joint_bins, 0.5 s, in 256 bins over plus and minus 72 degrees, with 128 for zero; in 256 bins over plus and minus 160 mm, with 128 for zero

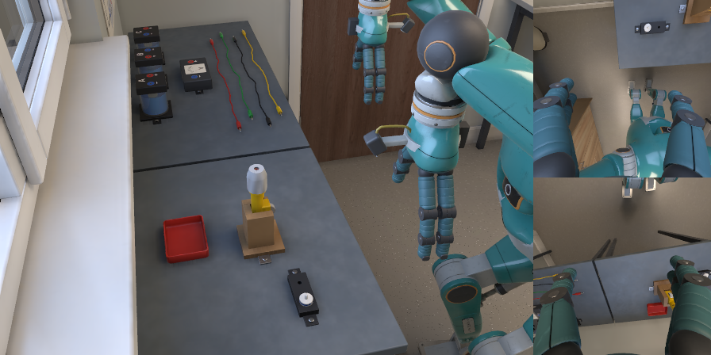R joints 161 77 -87 101 126 -108 -28, 439 -196 260, 1 0 -100, 0 100 0, 126, tips 0 -75 146, 12 74 147, -12 74 147. L joints 167 75 -96 81 -57 115 -46, 488 259 308, 0 0 -100, 0 -100 0, 126, tips 0 75 145, 12 -74 147, -12 -74 147. Torso joints 275. Base. Camera 729 756 779, -6 -78 -63, -100 9 -2

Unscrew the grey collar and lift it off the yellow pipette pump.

129 128 128 129 128 128 129 255 128 128 128 128 128 128 128 128 128 129 129 128 129 128 128 128 255 128 128 128 128 128 128 128 128 128 128 205 82 130
